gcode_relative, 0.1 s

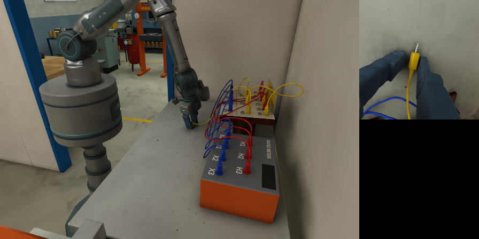R 551 -67 17, 16 26 -95, 52 80 30, 26. Base. Camera 503 -1032 532, -2 89 -46, 100 1 -2

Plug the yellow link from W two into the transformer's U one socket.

G91 G1 X-0.5 Y-0.5 Z-0.7 A0.0 B0.0 C0.0 S27.0
